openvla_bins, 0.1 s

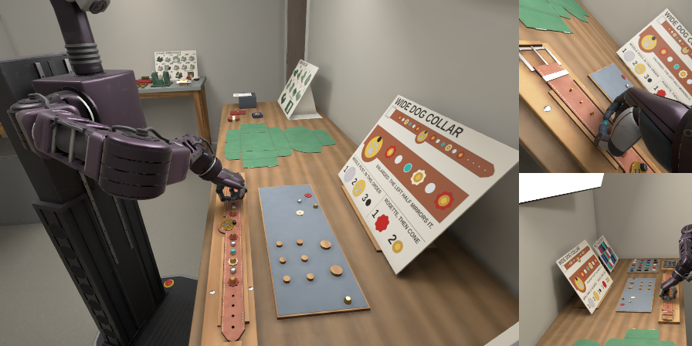R -73 79 768, 4 88 48, 97 -15 21, 3, tips 14 27 90, 15 49 92, 5 37 58, -8 34 51, -18 34 46. Camera 1339, -4 -88 -48

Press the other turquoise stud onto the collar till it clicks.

128 129 129 128 128 128 1 128 128 128 128 128 128 128 128 128 128 128 128 128 128 128
